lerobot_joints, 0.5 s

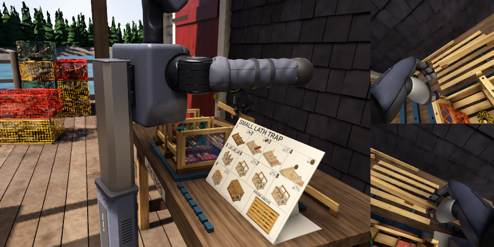R joints 92 30 -96 123 52 -87 121, 479 -34 252, 3 27 -96, 94 -34 -6, 4, tips 15 38 124, 23 57 126, 6 57 125, -10 43 56, -22 42 51. L joints 106 71 -98 126 75 -64 47, 480 239 318, -1 -5 -100, -97 24 0, 30, tips 15 -25 124, 24 -69 125, 6 -69 125, -10 -40 66, -22 -39 60. Torso joints 822. Base. Camera -451 -877 545, 57 77 -27, 81 -59 2
{"right_j1.pos": 92.3, "right_j2.pos": 30.0, "right_j3.pos": -96.4, "right_j4.pos": 123.1, "right_j5.pos": 52.5, "right_j6.pos": -87.1, "right_j7.pos": 121.4, "right_grip.pos": 4, "right_thumb_x.pos": 14.8, "right_thumb_y.pos": 38.0, "right_thumb_z.pos": 124.4, "right_index_x.pos": 22.8, "right_index_y.pos": 56.5, "right_index_z.pos": 125.7, "right_middle_x.pos": 6.2, "right_middle_y.pos": 56.5, "right_middle_z.pos": 125.1, "right_ring_x.pos": -10.2, "right_ring_y.pos": 42.9, "right_ring_z.pos": 56.1, "right_little_x.pos": -21.9, "right_little_y.pos": 42.0, "right_little_z.pos": 51.2, "left_j1.pos": 106.2, "left_j2.pos": 71.1, "left_j3.pos": -98.3, "left_j4.pos": 126.3, "left_j5.pos": 74.6, "left_j6.pos": -63.7, "left_j7.pos": 47.0, "left_grip.pos": 31, "left_thumb_x.pos": 14.6, "left_thumb_y.pos": -24.5, "left_thumb_z.pos": 124.0, "left_index_x.pos": 23.9, "left_index_y.pos": -69.0, "left_index_z.pos": 125.5, "left_middle_x.pos": 6.3, "left_middle_y.pos": -69.4, "left_middle_z.pos": 125.1, "left_ring_x.pos": -9.9, "left_ring_y.pos": -40.0, "left_ring_z.pos": 65.8, "left_little_x.pos": -21.6, "left_little_y.pos": -38.8, "left_little_z.pos": 59.7, "t1.pos": 822.5, "forward.pos": 0.0, "left.pos": 0.0, "turn_left.pos": 0.0}

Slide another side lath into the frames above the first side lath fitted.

{"right_j1.pos": 94.1, "right_j2.pos": 13.4, "right_j3.pos": -92.8, "right_j4.pos": 119.6, "right_j5.pos": 57.0, "right_j6.pos": -95.9, "right_j7.pos": 131.1, "right_grip.pos": 0, "right_thumb_x.pos": 17.0, "right_thumb_y.pos": 58.4, "right_thumb_z.pos": 116.1, "right_index_x.pos": 20.9, "right_index_y.pos": 44.6, "right_index_z.pos": 120.8, "right_middle_x.pos": 5.5, "right_middle_y.pos": 47.0, "right_middle_z.pos": 120.7, "right_ring_x.pos": -10.6, "right_ring_y.pos": 42.4, "right_ring_z.pos": 55.5, "right_little_x.pos": -21.4, "right_little_y.pos": 41.8, "right_little_z.pos": 51.4, "left_j1.pos": 106.1, "left_j2.pos": 69.9, "left_j3.pos": -97.9, "left_j4.pos": 126.5, "left_j5.pos": 75.4, "left_j6.pos": -63.2, "left_j7.pos": 46.8, "left_grip.pos": 31, "left_thumb_x.pos": 14.7, "left_thumb_y.pos": -24.3, "left_thumb_z.pos": 124.1, "left_index_x.pos": 23.8, "left_index_y.pos": -69.1, "left_index_z.pos": 124.8, "left_middle_x.pos": 6.3, "left_middle_y.pos": -69.5, "left_middle_z.pos": 125.1, "left_ring_x.pos": -9.9, "left_ring_y.pos": -40.0, "left_ring_z.pos": 65.8, "left_little_x.pos": -21.4, "left_little_y.pos": -38.8, "left_little_z.pos": 59.7, "t1.pos": 819.3, "forward.pos": 0.0, "left.pos": 0.0, "turn_left.pos": 0.0}
